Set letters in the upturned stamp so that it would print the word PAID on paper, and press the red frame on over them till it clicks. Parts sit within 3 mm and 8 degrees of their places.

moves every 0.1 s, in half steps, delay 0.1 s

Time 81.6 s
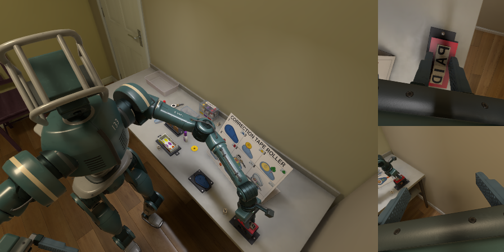C548 R443619255591539484492478403110e341650254 L566735321520595477425500434027e517668396

L500518500
L499504498
L499492498
L499490498
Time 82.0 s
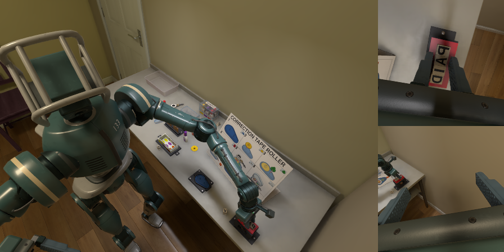C548 R444619255590540484492479403110e341649254 L566735321519596478425500434027e518668396

L500492500
hold
hold
L500486500
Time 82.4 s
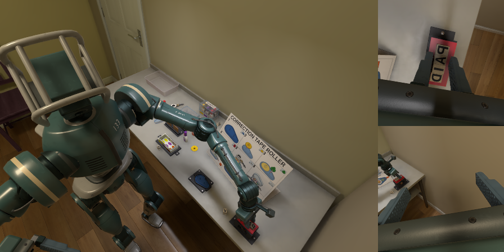C548 R444619255590540484492478403110e341649254 L566733321519596478425500434027e518667397

L500470500499500498500
L498450501494500492500
L496438498492500488500
L496426498494500492500
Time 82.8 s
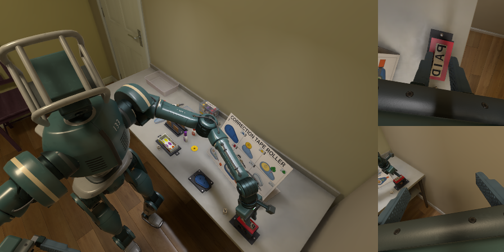C548 R444619255590540484492479403110e341649254 L566725321523594475425501434027e519664400

L493422500e511462517
L488432511502500503500e510462515
L485450520506500508500
L489466520507500510500
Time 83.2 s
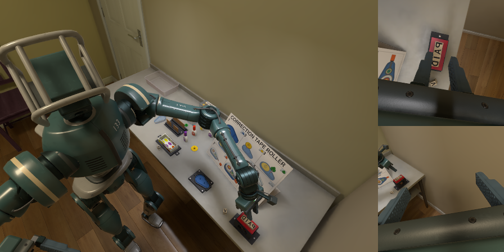C548 R444619255590540484492479403110e341649254 L563710322524594475425502434027e522657405

L495478513506500508500
L499488506503500505500
hold
hold
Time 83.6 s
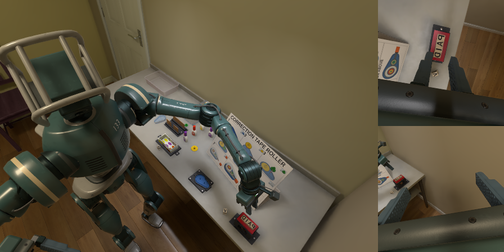C548 R444619255590540484492479403110e341649254 L563705325520596478425500434027e522654406

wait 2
L499502498500500500540
L500502500500500500540
L500500500500500500540
L500500500500500500538
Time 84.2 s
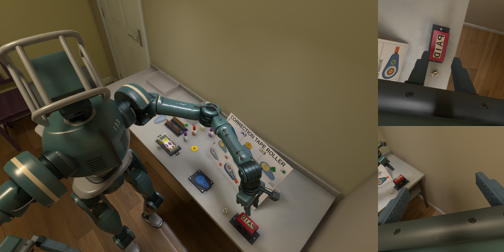C548 R444619255590540484492478403110e341649254 L562705325519596478425500434042e522654406

hold
hold
hold
hold
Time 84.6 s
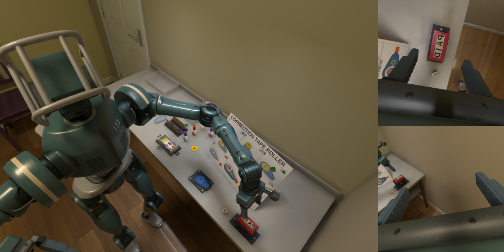C548 R444619255590540484492478403110e341649254 L562705325520596478425500434078e522654406

hold
hold
hold
hold
